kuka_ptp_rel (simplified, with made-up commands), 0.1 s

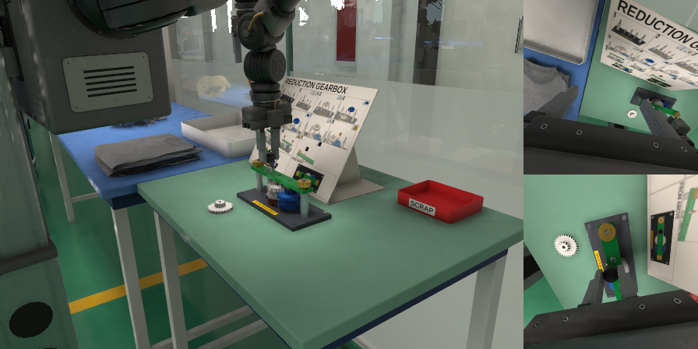R joints 104 -4 -124 103 -53 6 -70, 441 -13 928, 0 0 -100, 100 -8 0, 25. L joints 122 23 -124 86 -72 30 150, 584 245 1131, 0 0 -100, 0 -100 0, 110. Torso joints 792. Base. Camera -143 -775 1220, 56 76 -33, 80 -60 -5

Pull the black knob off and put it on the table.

R: PTP_REL {A1 0.18, A2 2.11, A3 -0.21, A4 4.77, A5 -0.17, A6 -2.59, A7 1.71}
R: GRIP(0.0)
L: PTP_REL {A1 0.00, A2 0.07, A3 -0.02, A4 0.01, A5 0.02, A6 0.00, A7 -0.06}
